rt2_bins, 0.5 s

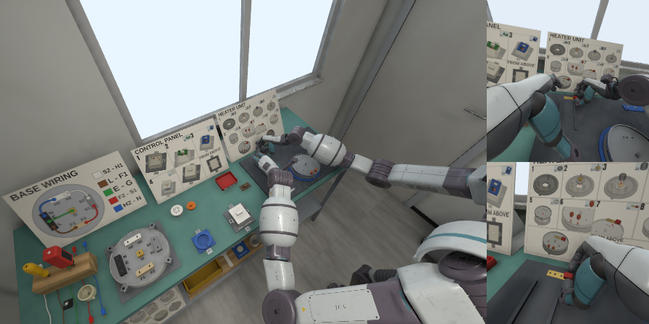R 879 62 17, 0 51 -86, 100 0 1, 11, tips 24 36 133, 26 79 135, 9 54 93. L 711 123 129, 16 -62 -77, -97 -25 0, 119, tips 21 41 132, 30 -157 133, 6 -158 134. Base. Camera 242 690 1034, 49 -39 -78, -58 -81 3

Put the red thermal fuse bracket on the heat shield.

0 128 128 128 128 128 128 254 128 132 128 129 121 128 128 128 128 128 128 128 128 128 128 1 128 128 128 128 128 128 128 128 128 128 128 128
